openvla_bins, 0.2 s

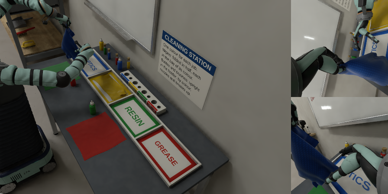R -455 -341 1646, -75 4 66, 53 -55 64, 81, tips 13 -9 104, 17 87 105, 4 87 106. L -534 -478 1593, 1 41 91, -99 12 -4, 0, tips 13 -31 105, 18 -43 106, 3 -42 105. Base. Camera 1066, 7 -73 -68

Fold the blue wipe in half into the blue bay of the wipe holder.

123 127 133 128 128 128 255 128 128 128 128 128 128 128 128 128 128 128 128 128 128 128 0 128 128 128 128 128 128 128 128 128 128 128 128
